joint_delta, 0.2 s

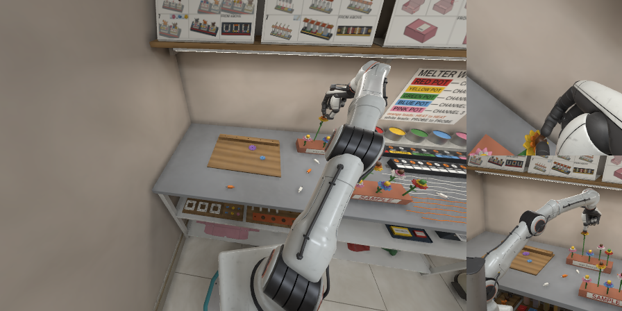R joints 40 45 42 0 71 -53, 722 -449 231, 1 0 -100, 98 -19 1, 3, tips 24 48 155, 26 80 158, 9 64 89, -15 61 79, -32 59 72. Torso joints 419. Base. Camera 23 145 689, 70 -8 -71, -12 -99 0

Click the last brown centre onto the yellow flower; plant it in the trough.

R504508489497504494497t503513494i502488494m500500499r500500500l501500500 B500500500
